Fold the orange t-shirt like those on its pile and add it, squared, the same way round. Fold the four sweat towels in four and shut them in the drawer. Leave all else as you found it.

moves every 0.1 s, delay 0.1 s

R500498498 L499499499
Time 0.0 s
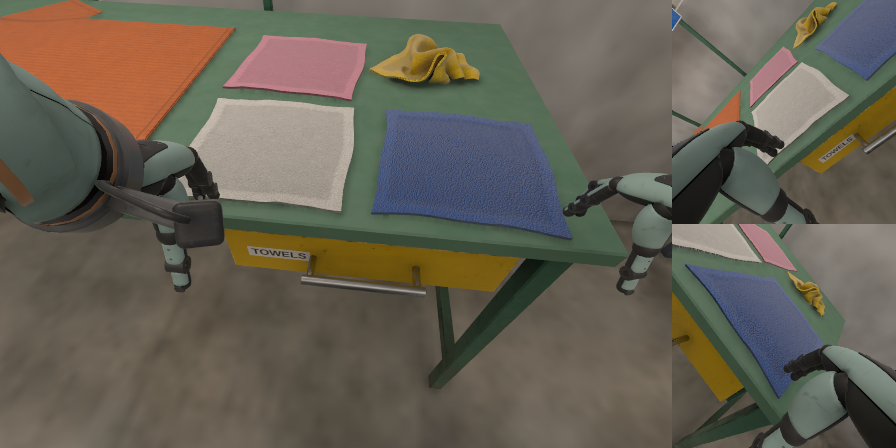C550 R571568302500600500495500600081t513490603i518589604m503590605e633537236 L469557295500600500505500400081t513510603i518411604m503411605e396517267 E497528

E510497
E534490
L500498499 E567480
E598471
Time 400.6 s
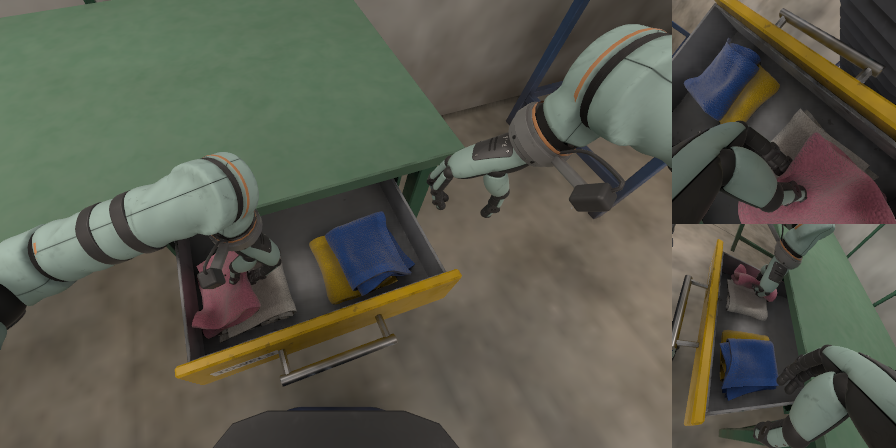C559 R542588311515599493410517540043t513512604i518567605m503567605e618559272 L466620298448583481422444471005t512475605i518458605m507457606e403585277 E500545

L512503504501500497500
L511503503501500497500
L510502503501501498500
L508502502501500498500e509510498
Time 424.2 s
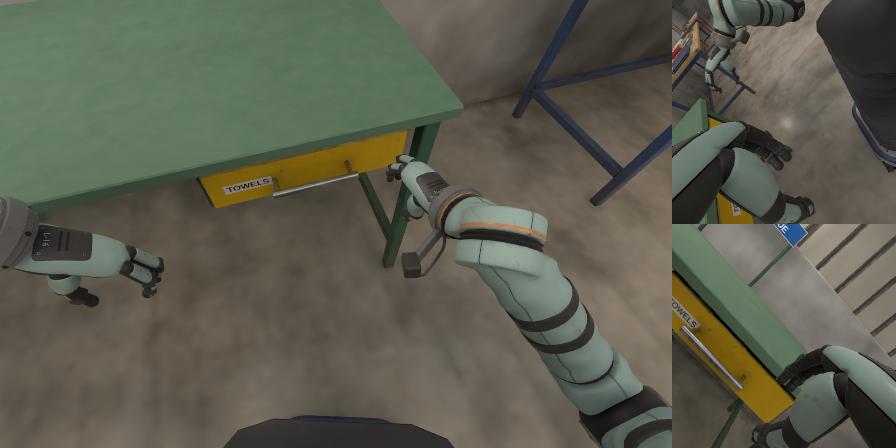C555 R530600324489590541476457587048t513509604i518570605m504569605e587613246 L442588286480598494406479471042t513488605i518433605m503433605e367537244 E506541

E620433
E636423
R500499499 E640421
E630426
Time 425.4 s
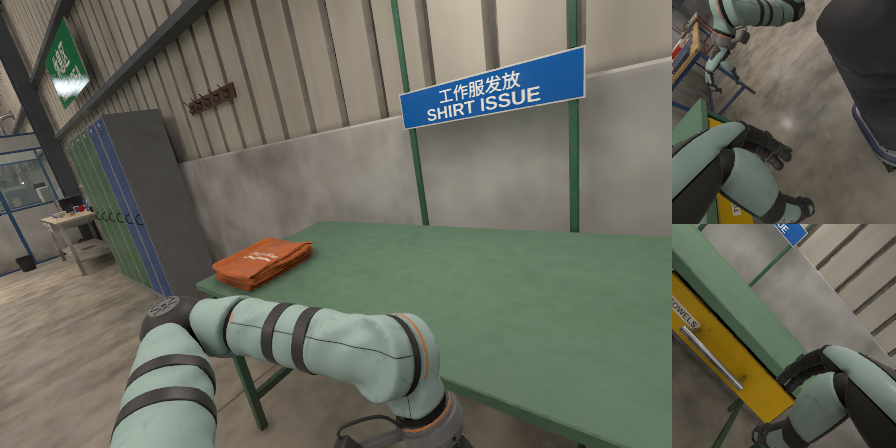C516 R593615254528590532559457569048t513509604i518570605m504569605e561628163 L511603305484598513423479561042t513488605i518433605m503433605e435552342 E562510

hold
hold
hold
hold
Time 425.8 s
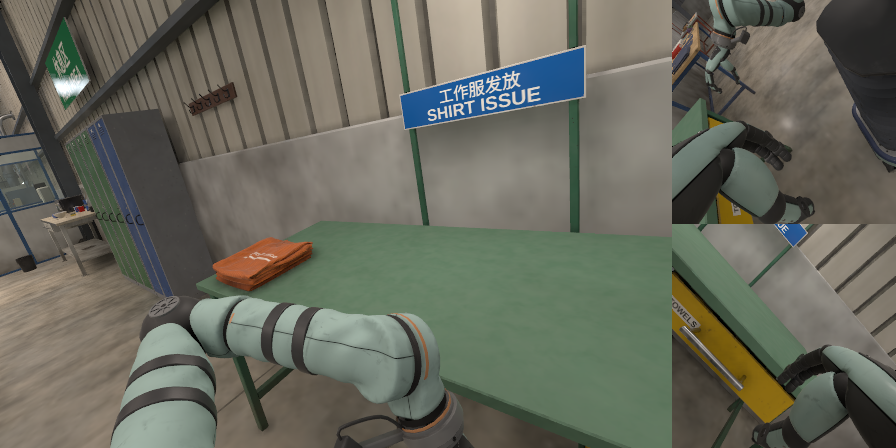C516 R593615254528590532559457569048t513509604i518570605m504569605e561628163 L511603305484598513423479561042t513488605i518433605m503433605e435552342 E562510

hold
hold
hold
hold
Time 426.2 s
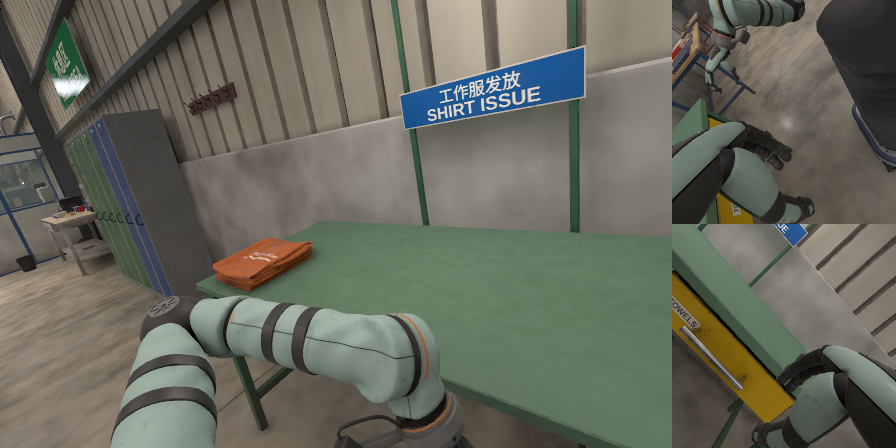C516 R593615254528590532559457569048t513509604i518570605m504569605e561628163 L511603305484598513423479561042t513488605i518433605m503433605e435552342 E562510

done
